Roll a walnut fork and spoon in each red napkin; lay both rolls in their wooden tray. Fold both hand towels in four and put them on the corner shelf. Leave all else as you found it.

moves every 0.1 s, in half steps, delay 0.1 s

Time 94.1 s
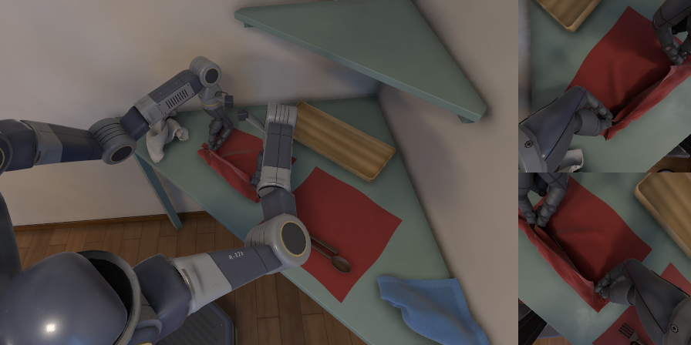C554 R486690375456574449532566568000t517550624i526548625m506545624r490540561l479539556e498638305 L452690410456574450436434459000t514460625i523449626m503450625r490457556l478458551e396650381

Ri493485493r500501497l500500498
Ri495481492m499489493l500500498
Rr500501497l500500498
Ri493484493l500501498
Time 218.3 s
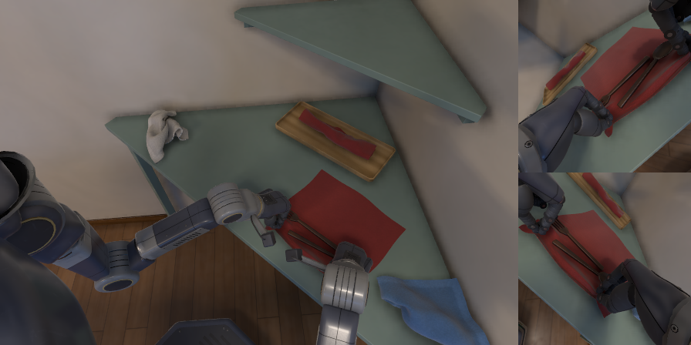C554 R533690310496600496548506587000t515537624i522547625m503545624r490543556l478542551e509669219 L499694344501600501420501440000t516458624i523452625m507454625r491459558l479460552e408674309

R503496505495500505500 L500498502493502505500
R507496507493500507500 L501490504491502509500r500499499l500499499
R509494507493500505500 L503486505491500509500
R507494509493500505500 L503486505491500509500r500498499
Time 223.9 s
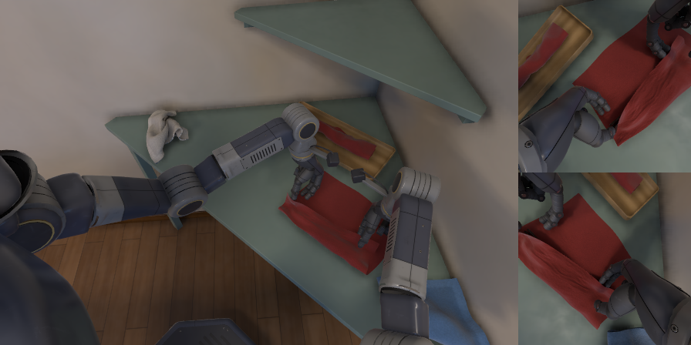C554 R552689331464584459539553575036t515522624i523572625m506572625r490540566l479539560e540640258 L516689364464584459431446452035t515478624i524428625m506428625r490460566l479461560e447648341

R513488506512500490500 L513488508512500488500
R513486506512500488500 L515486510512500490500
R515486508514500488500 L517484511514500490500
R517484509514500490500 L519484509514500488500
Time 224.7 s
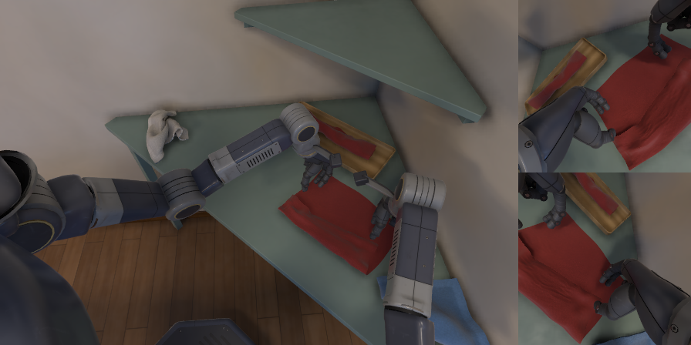C554 R560685335478594475545533583038t515521624i523573625m506574625r490540566l479539560e541642252 L524685368478594475424467444038t515480624i524427625m506427625r490460566l479461560e445650340

L496498499
hold
hold
L496498499
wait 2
R500500500t500499500i500501500 L500500500
R509502506505500495500 L511504508505500495500
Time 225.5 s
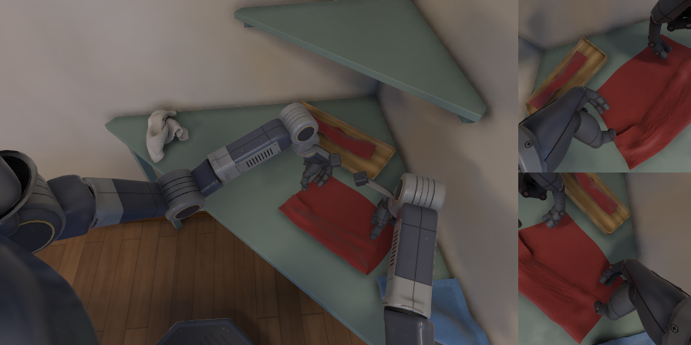C554 R560685335478594475545533583038t515521624i523573625m506574625r490540566l479539560e541643252 L524684368478594475424467444038t515480624i524427625m506427625r490460566l479461560e445650340

R519506511512500490500 L524506516512500490500
R522510512514500488500 L527510518514500488500
R522508512516500486500 L526510516514500486500
R519508511516500486500 L522510516514500486500
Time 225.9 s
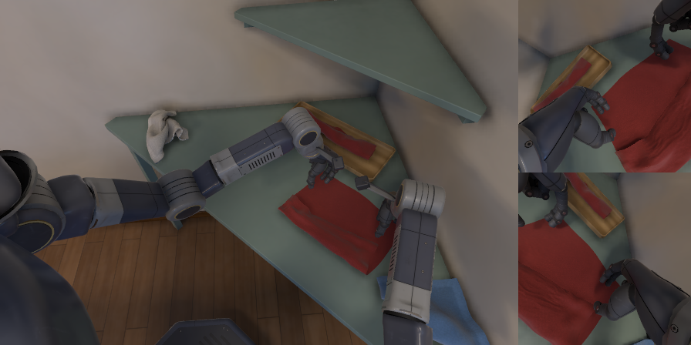C554 R564687338484597482547523585039t515520624i523574625m506574625r490540566l479539560e541644250 L529687372484597482422477442038t515480624i524427625m506427625r490460566l479461560e446650340

R517508509514500486500 L518508513514500486500
R513508506514500488500 L515508510514500488500
R509508506514500488500 L511510508516500488500
R506508503516500486500 L508508503514500486500
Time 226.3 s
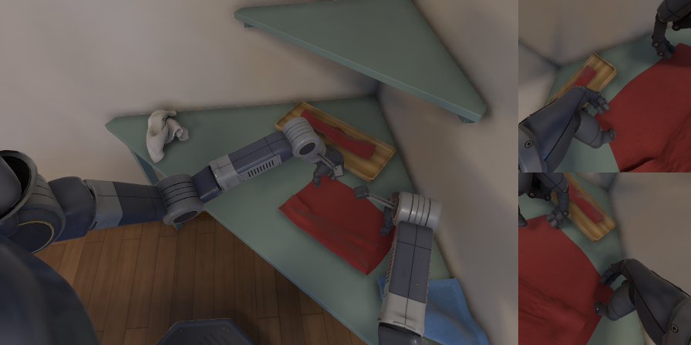C554 R569689341494600494548509587039t515520624i523574625m506574625r490540566l479539560e539648247 L534689376494600493420491440038t515480624i524427625m506427625r490460566l479461560e444652338

R502510500514500488500 L502510502512500488500
R498510500509500493500 L500508502509500491500
R498508500e499500496 L498508500
R498508500500500498500e502496498 L498510500
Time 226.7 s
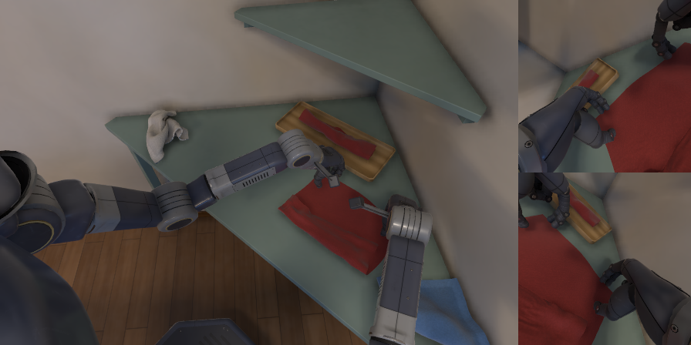C554 R569691341501600502549498587039t515520624i523574625m506574625r490540566l479539560e535652243 L535691376501600501420502440038t515480624i524427625m506427625r490460566l479461560e441656336

R498508500 L498510500
R498510500 L498508498
R498508500 L498506498
L496504497
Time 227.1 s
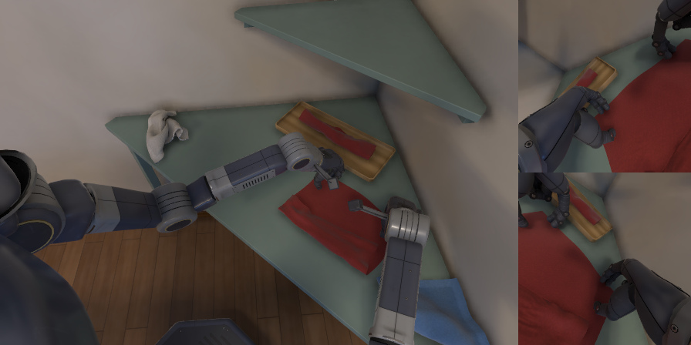C554 R570694341501600502549498587039t515520624i523574625m506574625r490540566l479539560e535652242 L535693376501600501420502440038t515480624i524427625m506427625r490460566l479461560e440656336

hold
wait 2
R498500498 L498500500
R498502498 L498504500
R498504500 L498506500
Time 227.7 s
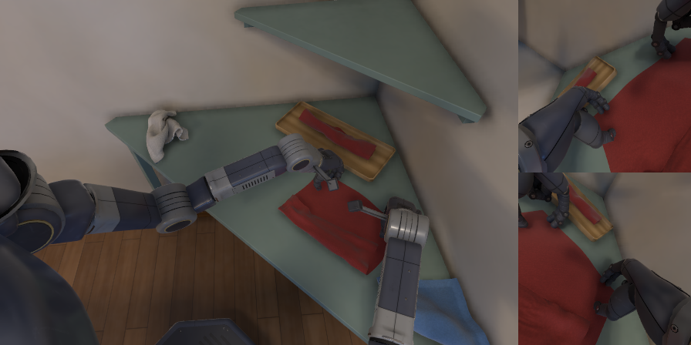C554 R570694341501600502549498587039t515520624i523574625m506574625r490540566l479539560e535652242 L535694376501600501420502440038t515480624i524427625m506427625r490460566l479461560e440656335

R498506500 L498506500
L498508500
hold
R498508500t501499501 L498510500t500501501
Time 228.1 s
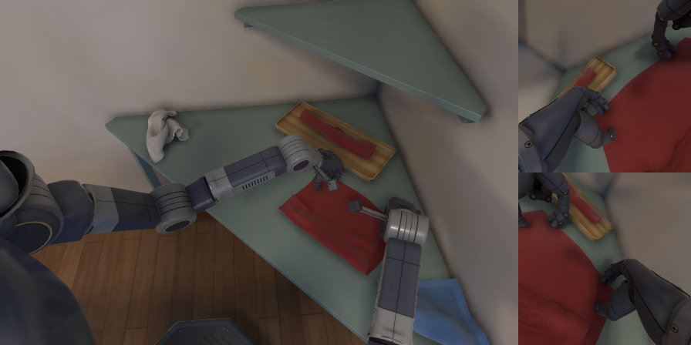C554 R570694341501600502549498587039t515520624i523574625m506574625r490540566l479539560e535652243 L535694376501600501420502440038t515480624i524427625m506427625r490460566l479461560e440656335

hold
R498506498t501504500i500495500m500495500 Lt500495500i500504500m500505500
Rt500505500
Rm500495500 L496508499i500505500m500505500
Rt500505500i500495500m500495500 Lt500495500i500505500m500505500
Rt500505500i500495500m500495500 Lt500495500m500505500
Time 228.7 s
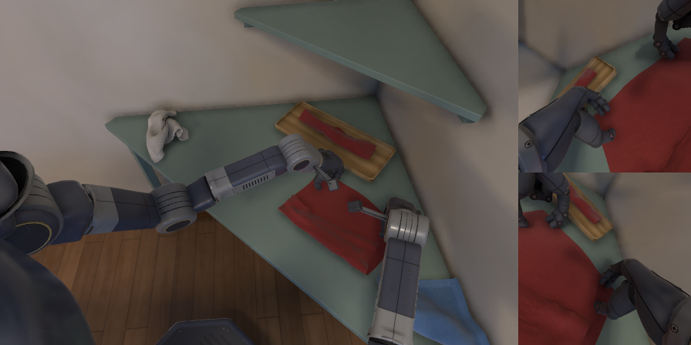C554 R570694341501600502549498587032t515522624i523569625m506569625r490540566l479539560e535652243 L535694376501600501420501440033t515479624i524431625m506431625r490460566l479461560e440656335

Ri500495500m500495500 Li500505500m500505500
Rt501505500i500495500m500495500 Lt500494500i500505500m500505500
Rt501506500i500495500m500495500 Lt500494500i500505500m500505500
Ri500495500m500495500 Lt501493500i500505500m500505500
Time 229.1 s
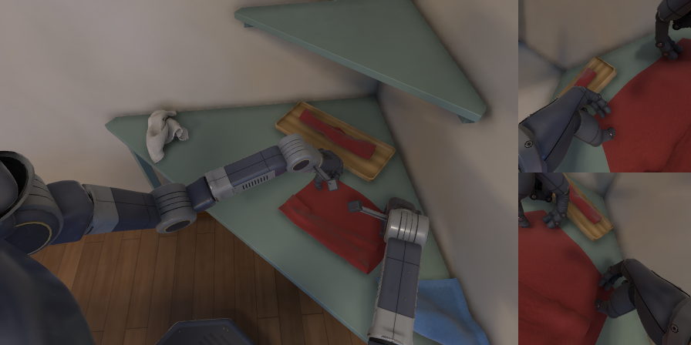C554 R569694341501600502549498587023t514525625i523564625m506563625r490540566l479539560e535652243 L535694376501600501420501440025t514477625i524436625m506437625r490460566l479461560e440656335

Rt500506500i500495500m500495500 Lt501493499i500505500m500505500
Rt500506500i500495500m500495500 L498506500t501492499i500505500m500505500
Rt500507500i500495500m500495500 Lt500492499i500505500m500505500
R500506500t500507500i500495500m500495500 Li500505500m500505500
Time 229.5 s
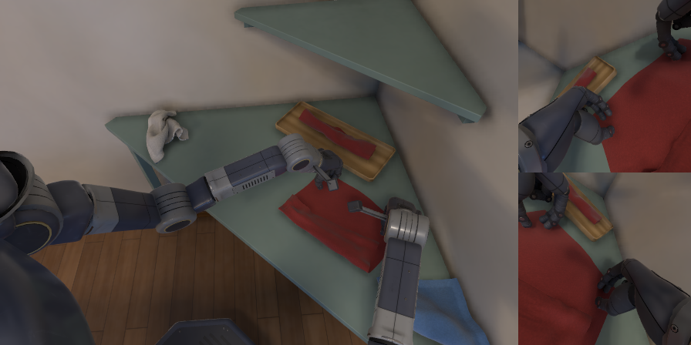C554 R570694341501600502549498587013t515529625i523558626m506557626r490540566l479539560e535652243 L535694376501600501420501440015t515473625i524442625m506443625r490460566l479461560e440656335

Rt501508500i500494500m500494500 Lt500494500i500505500m500505500
Rt500508500i500494500m500494500 Lt500494500i500506500m500505500
R498506500t500508499i500494499m500494500 L498506502t500494500i500506499m500505500
Rt500509499i500495499 Lt500493500i500505499m500504500
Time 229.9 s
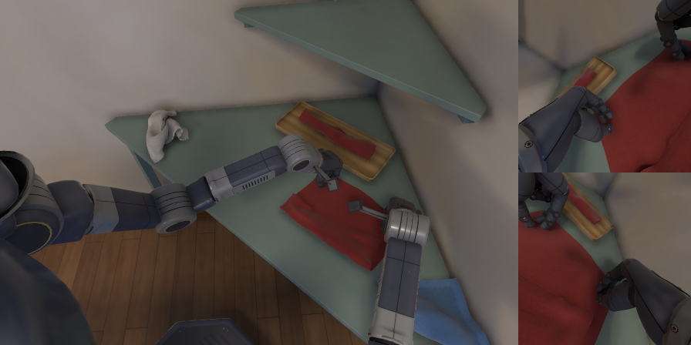C554 R570694341501600502549498587001t515535625i524552626m506551626r490540566l479539560e535652243 L535694376501600501420501440006t515469625i524447626m506449626r490460566l479461560e440656335

Rt500508499 Lt500492499
Rt501508499 Lt500491499
Rt501507497i499498499m499497498 Lt500491499
Rt502515494i498494498m499493496r500500498l500500498 Lt500492499
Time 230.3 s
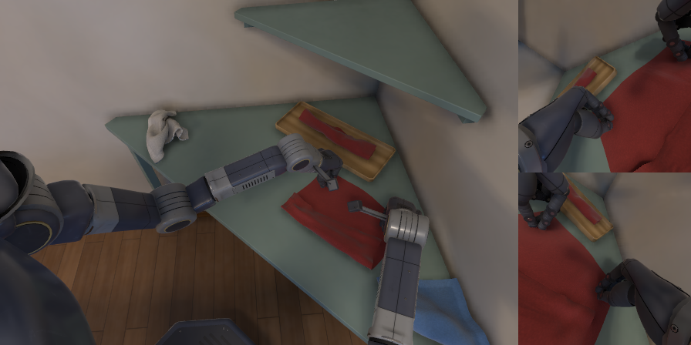C554 R570694341501600502549498587000t514540626i524548625m507548626r490540566l479539560e535652243 L535694376501600501420502440000t515463625i524453625m506453626r490460566l479461560e440656335

Rt503523490i496491496m498489493r500500497l500500497 Lt500491499
Rt503524490i496490496m498489494l501500497 Li499502500m500502499
Rr500500497l501500497 Lt501487495i498505498m499506497r500500499l500500499
R498506500i497489495m497490494r500500497 Lt502479491i496509496m498510494r500500497l501500497
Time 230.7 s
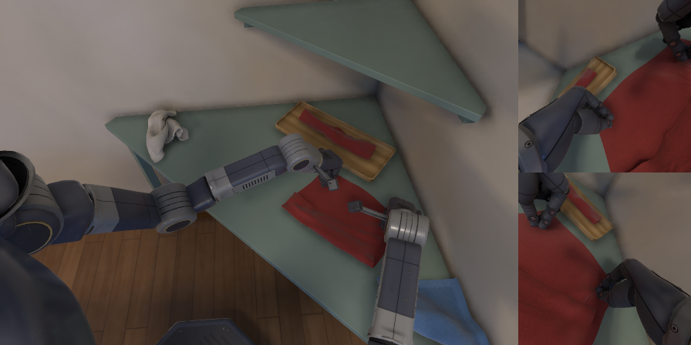C554 R570694341501600502549498587000t516543625i523549625m508547625r490540564l479539557e535652243 L535694376501600501420502440000t515461626i524452625m507452626r490460566l479461560e440656335

Rl500500498 L498506500t503473489i496511495m498512493
Rr500500497l500500498 Lt503475490r500500497
Rl500500498 Lr500500497l501500497
Rr500501497l500501498 L498506500i494509496
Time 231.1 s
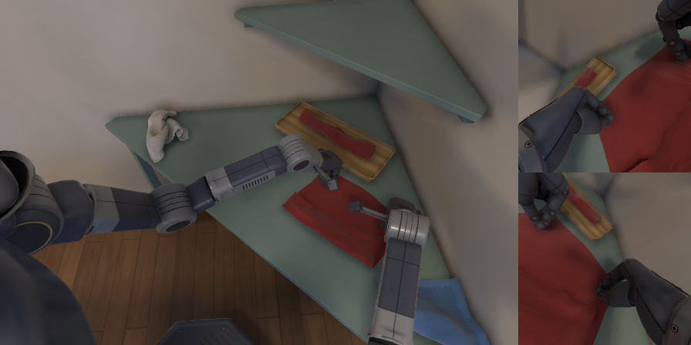C554 R570694341501600502549498587000t516544624i525549625m507546625r490540561l479539555e535652243 L535694376501600501420502440000t515454624i526454624m505454625r490460563l479461557e440656335

Rl500501498 Lr500500497
Rr500501498 Lr500500497l500500498
Rr500501498l500501499 Li496512494l500500498
Rl500501499 Li497513494r500499497
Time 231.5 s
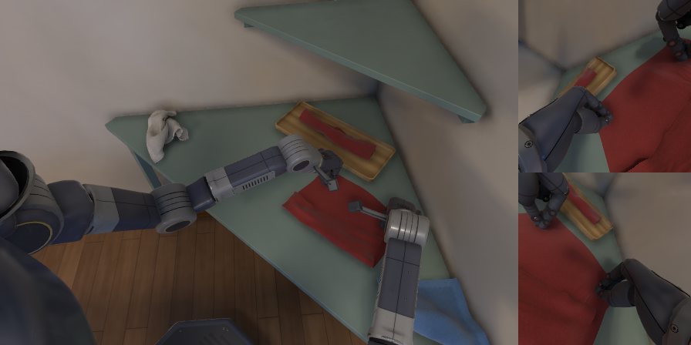C554 R570694341501600502549498587000t516544624i525549625m507546625r490541558l479540552e535652243 L535694376501600501420502440000t515454624i523451625m506454625r490460560l479461554e440656335

R498506500r500501499 Ll500499498
Rr499502499l500501499
Lr499499499
R498502500498500502500 L498500500498500502500i495511495r499499499l500499499
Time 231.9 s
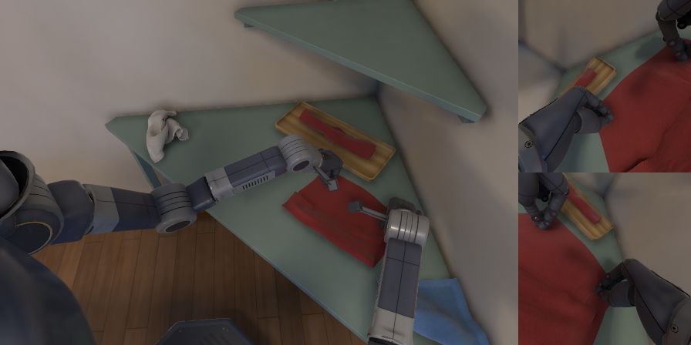C554 R570694341501600502549498587000t516544624i525549625m507546625r490542556l478541551e535652243 L535694376501600501420502440000t515454624i525452625m506454625r490459557l479460552e440656335

R498494500 L498494500497500504500
R498490500496500501500 L498490500r500498499
R498486500496500501500t501521491 L496486499498500502500m499509494r500499500l500499500
R498488502t501513494i497496498m499498497r500500501l500499501 L498488500t501489495i497505498m500502497r500499501l500500501
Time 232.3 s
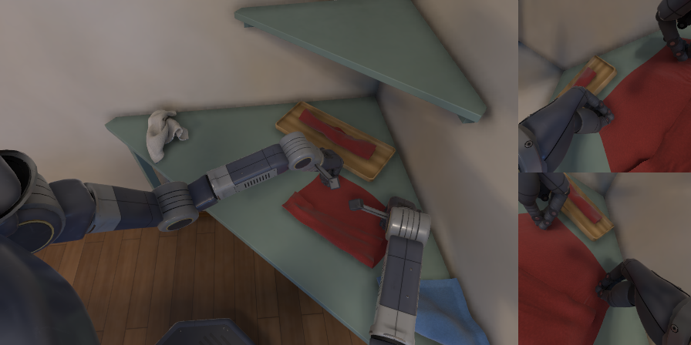C554 R570694341500600500549500587000t516544624i525549625m507546625r490543556l478542551e536652243 L535694376500600500420500440000t516453624i525452625m506454625r490459556l478459551e441656336

R498494502t499491499i501510501m501514500r501497503l501499504 L500494502t500510500i500489501m501487501r500503503l501501505
R501498504t499477501i500526501m501525501r500498506l501498507 L501496504t500523501i500473501m501470501r500502505l501503505
R505498507t499471501i500526500m501526501r500498509l501499505 L503496507t500528502m501470501r500501508l501502506
R505496507i500519500m499519501 L503498507t499526501i499484500m500479500r500500507
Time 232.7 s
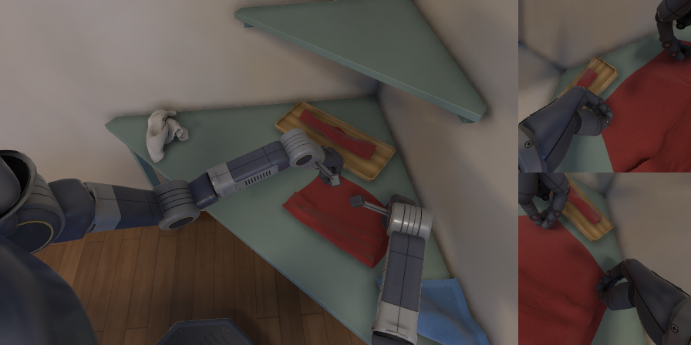C554 R570692342500600499549501587005t516538624i525558626m507557625r490541559l478540554e537650244 L536692377499600499420499440002t516459624i525442626m507443625r490460559l479460555e442654336

R505496507i499509499m499511500l500500502 L503498505i498490499m499491499r500499504l500500503
R503498505 L503496505r500500502
R502500502 Ll500500501
Rl500500501
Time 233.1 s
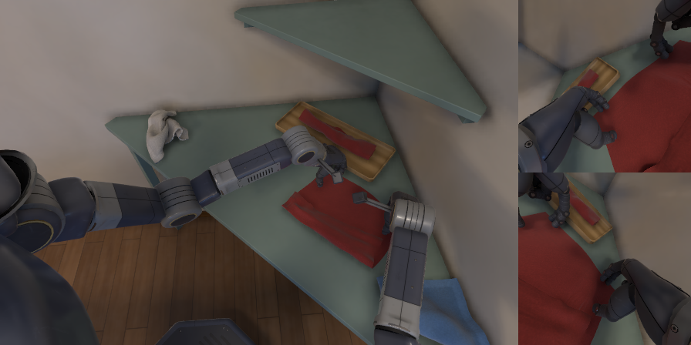C554 R572692343500600499549501587047t515515625i524578626m506578626r490540566l478540558e537649246 L537692378499600499420499440047t515484625i524423625m506421625r490460565l479461559e443653337

L498500500
hold
Rl501499501 L498500500
R498500500 L498500500
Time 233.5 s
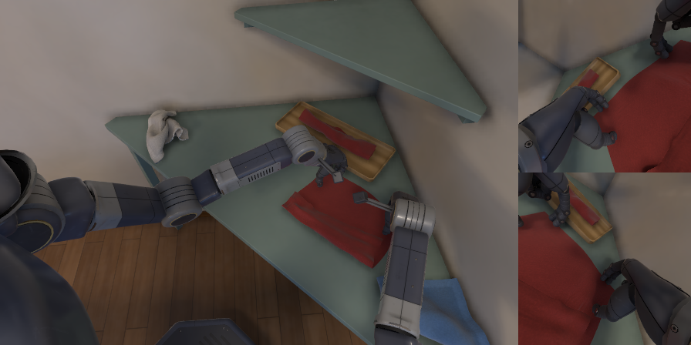C554 R572692344500600499549501587049t515515625i524578625m506578626r490540566l478540559e537649246 L537692379499600499420499440049t515485625i523421625m506421625r490460566l479461559e443653337

R498502500
R498502500 L498502500
R496502499 L498504500
R496504499 L498504498
